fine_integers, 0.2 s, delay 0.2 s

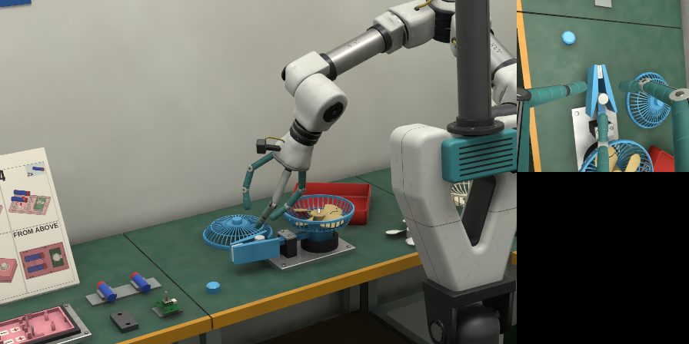R 453 192 933, 36 32 -88, 86 -48 18, 51, tips 0 -32 199, 28 16 200, -28 16 200. Camera -1064 832 1624, 87 -36 -34, -40 -91 -4
45320,19229,93338,-25216,-15525,-7507,5130,0,-3187,19928,2775,1601,19965,-2776,1637,19951

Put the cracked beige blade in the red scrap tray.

48031,6125,92503,-27630,-16542,-1337,5154,0,-3192,19925,2796,1625,19971,-2780,1649,19946
